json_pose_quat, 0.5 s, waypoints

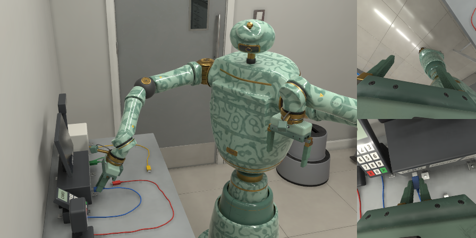R 686 -204 50, 43 -24 -87, -49 -87 0, 16. L 347 358 304, 0 0 -100, 0 -100 0, 110. Camera 1269 851 886, -62 -66 -42, -73 68 1
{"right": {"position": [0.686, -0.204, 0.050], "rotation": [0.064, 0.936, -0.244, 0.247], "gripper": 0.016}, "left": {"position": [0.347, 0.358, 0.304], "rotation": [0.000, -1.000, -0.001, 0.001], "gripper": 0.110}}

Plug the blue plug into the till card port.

{"right": {"position": [0.692, -0.207, 0.050], "rotation": [0.067, 0.934, -0.243, 0.251], "gripper": 0.000}}
